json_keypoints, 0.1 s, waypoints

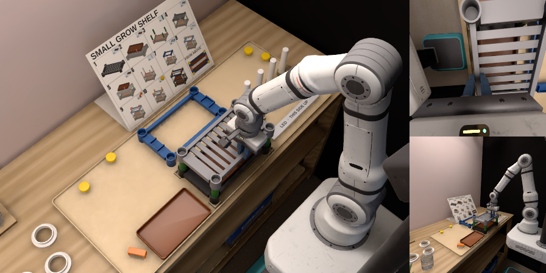R 386 38 136, 0 0 -100, 100 3 0, 11. Base. Camera -27 625 1286, 39 -40 -83, -71 -70 0
{"arm": {"points": [385.6, 38.0, 255.6, 370.0, 37.6, 135.5, 401.5, 38.6, 135.6]}, "base": [0.0, 0.0, 0.000]}

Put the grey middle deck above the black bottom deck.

{"arm": {"points": [385.1, 37.9, 255.7, 375.6, 37.7, 135.7, 395.6, 38.4, 135.8]}, "base": [-0.3, 0.0, 0.000]}
